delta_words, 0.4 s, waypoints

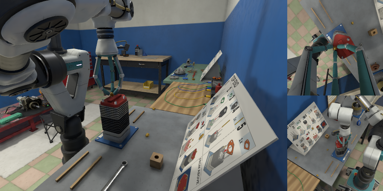R -134 198 562, 1 100 0, 4 0 -100, 18, tips 0 -16 199, 13 7 199, -13 8 199. Camera 392, -1 36 93, 100 2 0

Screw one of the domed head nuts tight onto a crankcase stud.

R down 4 ccw 55 close 1t500501500i499500500m500500500
